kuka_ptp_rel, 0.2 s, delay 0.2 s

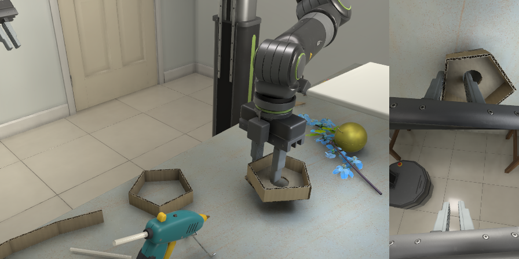R joints 41 21 59 55 -106 84, 599 -235 155, -13 55 -82, 97 23 0, 15. L joints 15 44 66 43 -87 162, 466 550 47, 0 -1 -100, 10 100 -1, 35. Torso joints 783. Camera 966 861 445, -62 -62 -48, -71 71 0

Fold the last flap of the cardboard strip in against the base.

L: PTP_REL {A1 0.38, A2 -0.92, A3 -2.49, A4 -0.74, A5 1.80, A6 -1.24}
L: GRIP(32.6)
